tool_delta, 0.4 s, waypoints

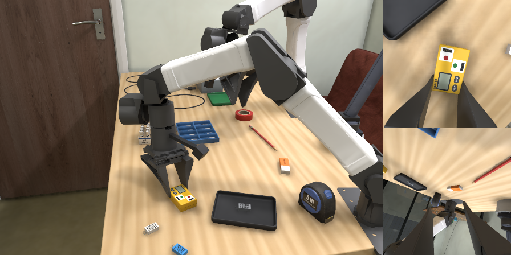R 130 326 841, 26 68 -69, 66 40 64, 49. L -38 431 570, 6 99 -16, -86 -3 -51, 39. Camera 450, -1 43 90, 100 1 0

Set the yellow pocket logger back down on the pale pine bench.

R500500500 L500500502500500500523
